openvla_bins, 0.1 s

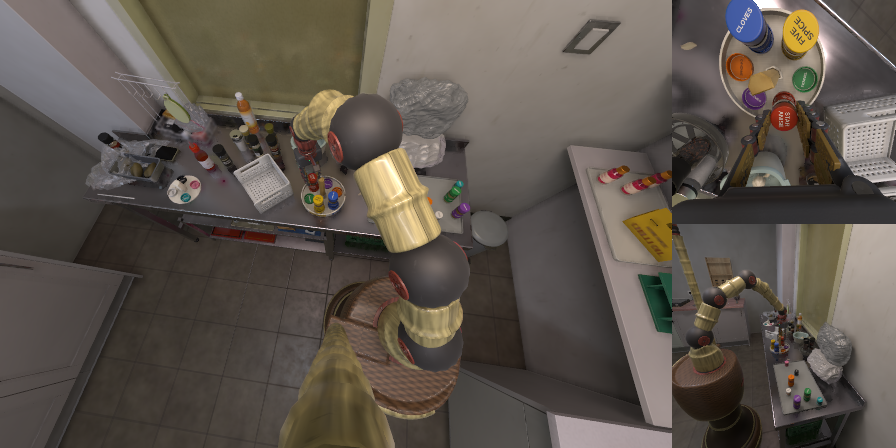R -101 -199 953, 0 36 93, -89 43 -17, 40. Base. Camera 923, 0 -36 -93

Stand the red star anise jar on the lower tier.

128 128 128 128 128 129 107 128 128 128
